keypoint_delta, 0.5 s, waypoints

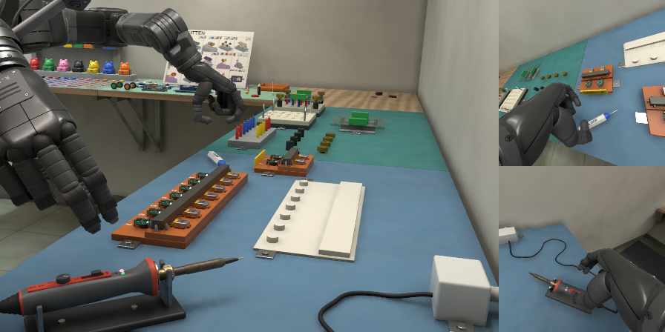R -140 162 478, 38 91 18, 43 0 -90, 45, tips 15 16 124, 24 77 125, 6 77 125, -10 40 66, -22 39 59. L -59 204 1139, 4 99 -11, -95 0 -31, 18, tips 17 -24 107, 17 -70 108, 7 -44 74, -10 -40 66, -21 -39 59. Base. Camera 1066, 1 25 97, 100 -3 0

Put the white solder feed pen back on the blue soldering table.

R501486499501500497497501505t500500500i500501500m500500500r500500499l500500499 L500500500505500501496500499t500500500i499500500m500500500r500500500l500500500 B500500500
